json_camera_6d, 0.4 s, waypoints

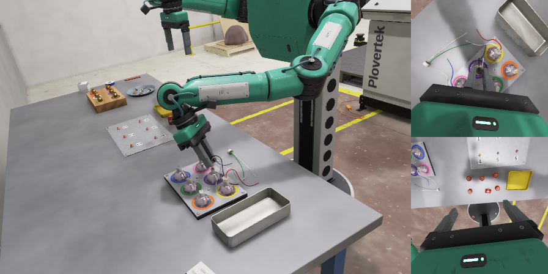R -92 -305 1087, 13 87 47, -56 -33 76, 110. L 12 66 869, 49 84 25, -42 47 -78, 16. Camera 537, -13 -88 -47
{"right": {"position": [-0.092, -0.305, 1.087], "rotation": [-0.820, 0.358, -0.447, -0.558, -0.328, 0.762], "gripper": 0.110}, "left": {"position": [0.012, 0.066, 0.869], "rotation": [0.767, -0.279, -0.579, -0.416, 0.471, -0.778], "gripper": 0.016}}

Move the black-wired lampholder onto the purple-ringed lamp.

{"right": {"position": [-0.092, -0.305, 1.087], "rotation": [-0.820, 0.358, -0.447, -0.559, -0.328, 0.762], "gripper": 0.110}, "left": {"position": [0.013, 0.067, 0.870], "rotation": [0.753, -0.264, -0.603, -0.447, 0.469, -0.762], "gripper": 0.000}}
